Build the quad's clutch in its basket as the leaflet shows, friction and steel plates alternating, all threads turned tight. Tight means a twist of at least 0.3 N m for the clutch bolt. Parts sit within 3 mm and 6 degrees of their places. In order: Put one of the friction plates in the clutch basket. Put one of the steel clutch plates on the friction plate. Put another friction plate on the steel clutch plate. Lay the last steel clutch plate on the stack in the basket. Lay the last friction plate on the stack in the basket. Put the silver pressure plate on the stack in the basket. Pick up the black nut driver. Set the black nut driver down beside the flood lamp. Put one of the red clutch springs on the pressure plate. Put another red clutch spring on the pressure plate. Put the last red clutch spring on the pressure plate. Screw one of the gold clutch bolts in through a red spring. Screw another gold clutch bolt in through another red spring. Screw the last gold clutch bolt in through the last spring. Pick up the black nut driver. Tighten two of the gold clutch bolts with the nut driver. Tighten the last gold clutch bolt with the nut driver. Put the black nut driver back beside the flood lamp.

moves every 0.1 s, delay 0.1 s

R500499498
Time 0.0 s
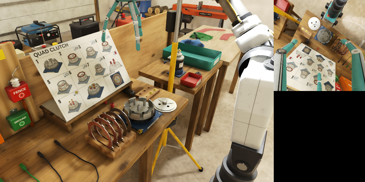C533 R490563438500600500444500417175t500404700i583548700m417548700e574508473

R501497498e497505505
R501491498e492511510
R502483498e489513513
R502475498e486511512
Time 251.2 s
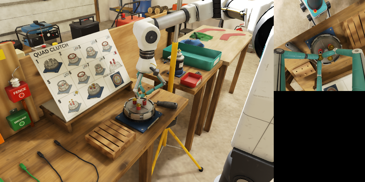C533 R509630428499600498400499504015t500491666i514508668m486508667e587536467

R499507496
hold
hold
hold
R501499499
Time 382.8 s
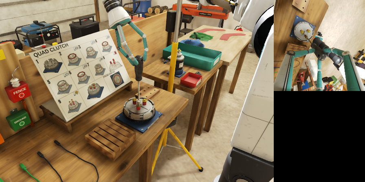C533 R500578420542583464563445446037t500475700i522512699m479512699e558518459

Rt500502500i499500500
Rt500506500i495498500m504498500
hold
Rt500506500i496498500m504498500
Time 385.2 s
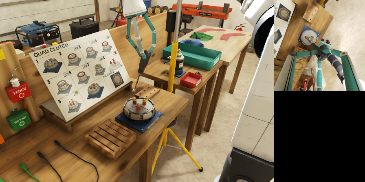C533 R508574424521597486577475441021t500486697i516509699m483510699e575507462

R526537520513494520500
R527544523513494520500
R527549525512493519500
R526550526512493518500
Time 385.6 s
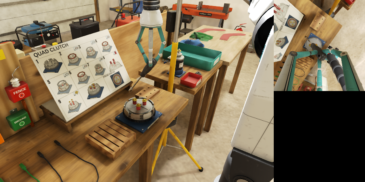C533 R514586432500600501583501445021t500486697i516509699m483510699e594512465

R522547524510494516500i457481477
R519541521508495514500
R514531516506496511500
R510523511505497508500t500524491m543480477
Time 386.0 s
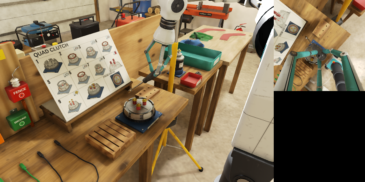C533 R521602442481597511585522452021t500487697i515510699m483510699e617524464

R506512506
hold
hold
R500499498t500523491i456481476m544480477
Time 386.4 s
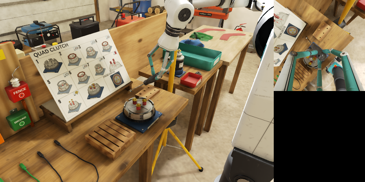C533 R522606444477596513585527454021t500487697i515510699m483510699e621526463

R500499498
hold
Rt500523492m543481478
Re506508499
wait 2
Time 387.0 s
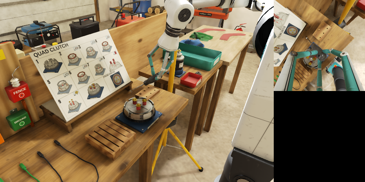C533 R522606444477596513585527454021t500487698i515510699m483511699e622527463

Rt500522492i456482477m544481477
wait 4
Rt500521492
hold
Re507556496
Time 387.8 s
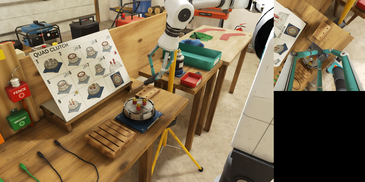C533 R522606444477596513585527454021t500487698i516510699m483511699e622527463

Re507561496
R501499499t500520493i455483476m544482477e506568494
Re507565492
Re509560491
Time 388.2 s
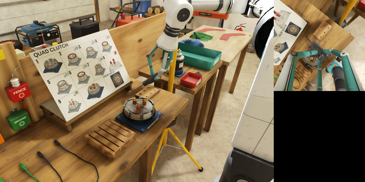C533 R520605443477596513586527456021t500487698i515510699m483511699e620537463

Re509555490
Re508549489
Re506541490
Rt500519494e501536490
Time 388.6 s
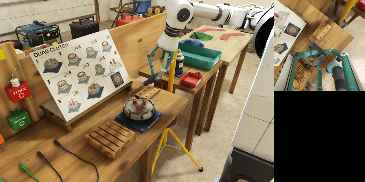C533 R522606443477596513585526455021t500487698i515510699m483511699e621550462

Re498536490
Re496538489
Re494540487
Rt500517494i457485477m542484478e491543484
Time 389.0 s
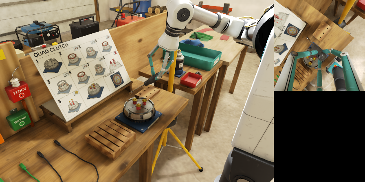C533 R522606444476596513585527454022t500487698i515510699m483511699e620562459

Re490542483
Rt500515495i458486479m541485480
Rt500516494i457485478m542484479
hold
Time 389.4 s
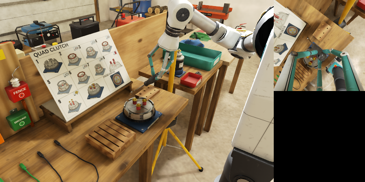C533 R522606444476596513585527454022t500486698i515510699m483511699e615576454

Rm543484479
Ri456485477
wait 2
R499503500501501502500t500516495m543484478
R498509501501501505500e523489499
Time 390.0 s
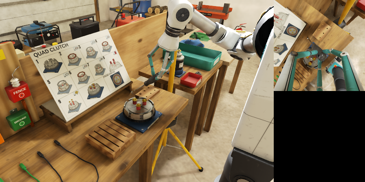C533 R522606444477596513585527454022t500486698i515510699m483511699e615576453

R497517503502500507500e533486497
R496522505503499509500t500515495
R495526506503499511500m543485479
R494528507503499512500i457486478
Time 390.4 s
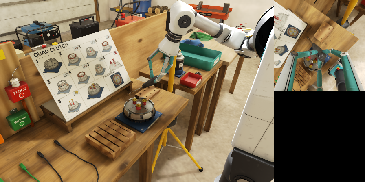C533 R520613446469594515582535455022t500486699i515510699m483511699e625573452

R493529508503499513500t500514495m542485479
R493529508504498514500
R492529509504498514500e536503480
R491528509505498514500m543485479e532509477
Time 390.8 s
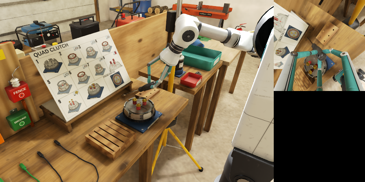C533 R517621449457589517578546457022t500486698i515510699m483511699e633573449

R490527510505497514500i456486477e527513476
R489526510505497513500e523511478
R489524511504497513500
R488523510504497512500
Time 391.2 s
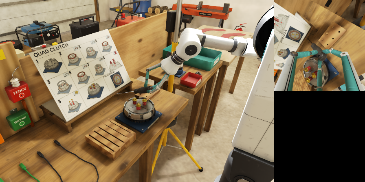C533 R512630453443579520570560462022t500487698i515510699m483511699e643577441

R487521510504497511500
R486519509504497510500i455485477m544485478
R486516509503497508500
R485514508503498507500
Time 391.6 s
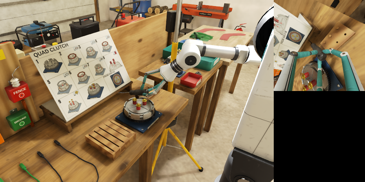C533 R508636456433572521564569467022t500487698i515510699m483511699e645581436

R486511507503498506500
R487509506503498505500
R491506504
hold
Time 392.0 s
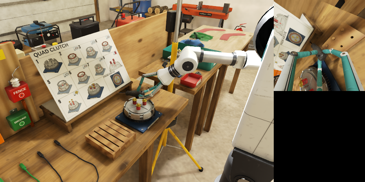C533 R503639459429567521561574470022t500487698i515510699m484511699e643585434

hold
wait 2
R499499499
R498499500
R496500501501499500500
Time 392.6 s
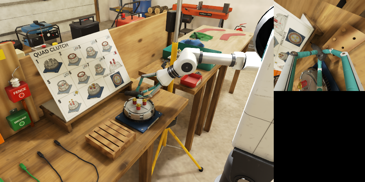C533 R503640459428567521560574471022t500487698i515510699m484511699e643585434

R494500502t500513496i455485476m545486478
R493500502
R493500502501499500500
R494501502
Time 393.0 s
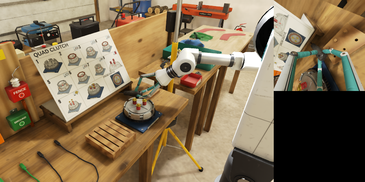C533 R501640460428566521560574472022t500487698i516510699m484511699e642586435

R494501502502499500500
R493500502
R493500502
R494500502501500501500
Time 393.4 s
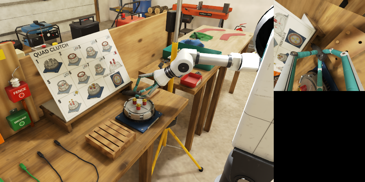C533 R499641462428566521561575473022t500487698i516510699m484512699e639587435

R494501502
R494501502501500501500
R493501501
R493501501502501500500
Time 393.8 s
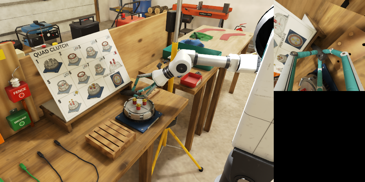C533 R497641463427565522560576474022t500487698i516510699m484512699e638589435

R493500501
R493500501502502500500
R493500502
R494501502502502500500
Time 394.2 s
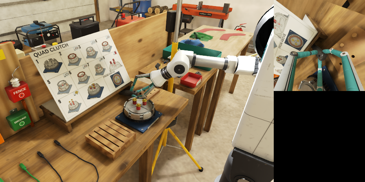C533 R495642463427564524559576475022t500487698i516510699m484512699e636591434

R494501502502502500500
R494501502503502500500
R494500502503503499500
R494500502504503499500
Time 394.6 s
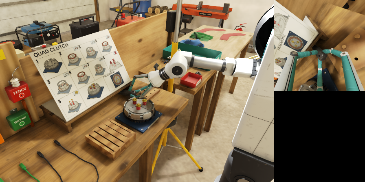C533 R493642465427564526559577475022t500487698i516510699m484512699e634594433

R495500503505503499500
R496501503505503499500
R497501504505504499500
R498501504505504499500
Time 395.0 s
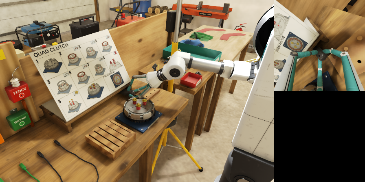C533 R491643466429563532558578477022t500487698i516510699m484512699e631598430

R500501504506504499500
R501502504506503499500
R502502504506503499500
R503502504505503499500
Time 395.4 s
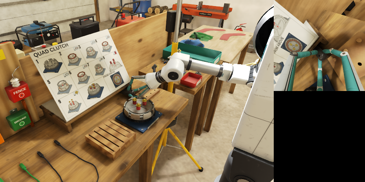C533 R491644469431561538558579480022t500487698i516510699m484512699e630601428

R503502504505503499500
R504503504505503499500
R504503503505503499500
R504503502505503499500i454487476m544485477
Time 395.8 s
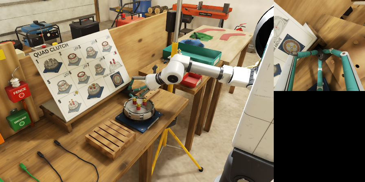C533 R492645471432559544558579482022t500487698i516510699m484512699e630603425

hold
hold
hold
Ri453486475m545484476
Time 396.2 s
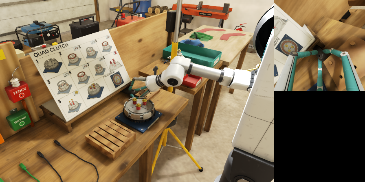C533 R493646472434558547558580484022t500487698i516510699m484512699e630604423

hold
R500499499500500500500t500512497i459482479m540482480
Rt500505499i480494493m520493493
Rt500500499i500501500m500501500
Rt500499500i501501500m499501500
Rt500499500i502501500m499501500
Rt500498500m499501500
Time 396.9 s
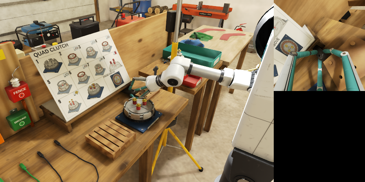C533 R493646472433558547558580484025t500486698i518511700m482513699e630604423

Rt500496500i503502500m497502500
Rt500490501i504502500m495502500
Rt500492501m496500500
Ri501500500
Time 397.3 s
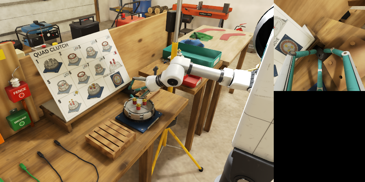C533 R493646472434558547558580484036t500477699i522513700m479514699e630604423

hold
R501497498m501499501
R502496497t500497501i501501500m499500501
R503494497i502501500m499500500
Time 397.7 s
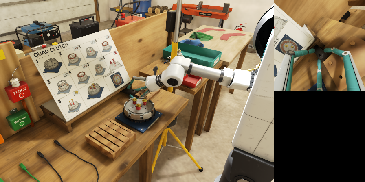C533 R493646472434558547558580484039t500475699i522513700m477513700e630604423

R504492496t500498500i501500500
R506489496t500496500i502501500m498501500
R507486495499500499500t500497500i502501500m498501500
R509480494497500498500
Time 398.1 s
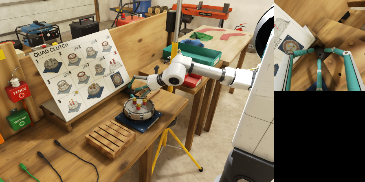C533 R494644471434558547558580484044t500471700i524514700m476514700e631603423

R512474493494499497500e509479520
R515466492491499495500e510473526
R518457490490499494500e510467531
R520450488488499493500
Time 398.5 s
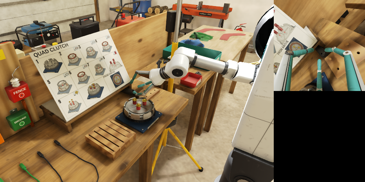C533 R499634469436564542562575478046t500470700i525515700m475515699e634596430

R521446487488499492500
R521448488488499492500
R519451489489499493500
R516461490491499495500
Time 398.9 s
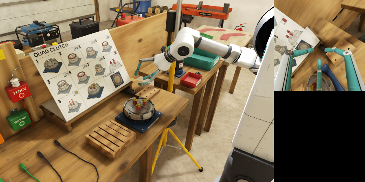C533 R506619465441574533568567470046t500470700i525515700m475515699e635586439

R512470492493499496500
R507482494
hold
R501495498499500499500
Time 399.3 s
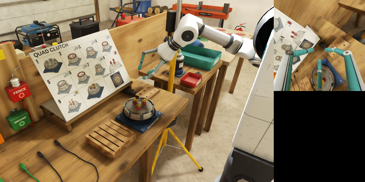C533 R509612463443578528570563466046t500470700i525515700m475515699e635581443

hold
hold
hold
hold
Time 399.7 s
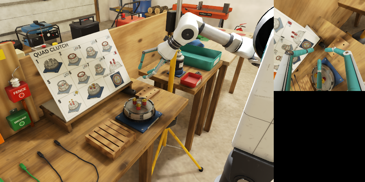C533 R509612462444578527570562466046t500470700i525515700m475515699e635581443

hold
hold
hold
hold
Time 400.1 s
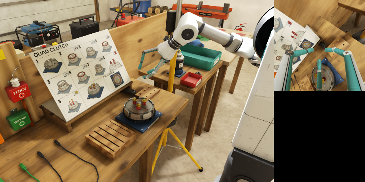C533 R509612463444578527570562466046t500470700i525515700m475515699e635581443

hold
hold
hold
hold
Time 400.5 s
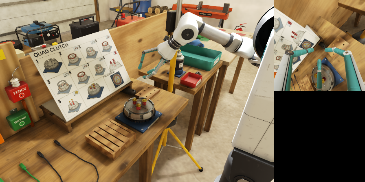C533 R509612463444578527570562466046t500470700i525515700m475515699e635581443

done
